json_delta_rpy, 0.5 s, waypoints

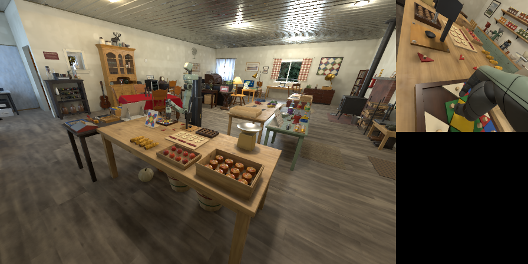R 500 -13 73, 1 0 -100, 73 68 1, 10, tips 20 36 148, 21 76 150, 8 54 84, -14 49 78. Base. Camera 2026 1592 756, -76 -53 -38, -58 81 3

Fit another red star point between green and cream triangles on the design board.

{"arm": {"position": {"x": 129.2, "y": 76.0, "z": 12.2}, "rotation": {"roll": 0.0, "pitch": 0.2, "yaw": -31.8}, "thumb": {"thumb_x": -0.1, "thumb_y": -0.7, "thumb_z": 0.0}, "index": {"index_x": -0.1, "index_y": -0.6, "index_z": 0.0}, "middle": {"middle_x": 0.0, "middle_y": -0.8, "middle_z": 4.0}, "ring": {"ring_x": 0.0, "ring_y": -0.7, "ring_z": 1.4}}, "base": {"forward": -0.2, "left": 0.0, "turn_left": 0.0}}
